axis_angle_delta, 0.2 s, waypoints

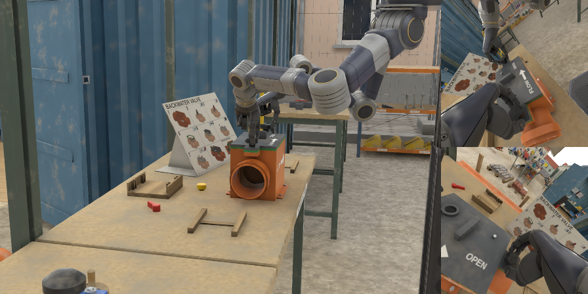R 487 -128 206, 0 1 -100, 100 -1 0, 29, tips 17 25 124, 25 68 126, 6 70 126, -10 41 57, -21 40 51. L 491 125 204, -1 1 -100, -7 100 1, 29, tips 18 -24 124, 24 -68 125, 6 -68 125, -10 -41 57, -21 -40 52. Base. Camera 212 1779 544, 22 -95 -21, -97 -23 0

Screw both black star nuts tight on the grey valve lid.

right position: -0.2 -0.2 -0.1; rotation: -0.01 0.01 -1.00 48.4; gripper: 2.7; thumb: -0.1 -0.1 0.0; index: 0.0 0.1 0.0; middle: 0.0 0.1 0.0; ring: 0.0 0.0 0.0; little: 0.0 0.0 0.0
left position: 0.3 0.0 0.1; rotation: -0.01 -0.01 -1.00 46.8; gripper: 2.7; thumb: 0.0 0.1 0.0; index: 0.1 -0.1 0.0; middle: 0.0 -0.1 0.0; ring: 0.1 0.0 0.0; little: 0.0 0.0 0.0
base: -0.1 0.0 0.0
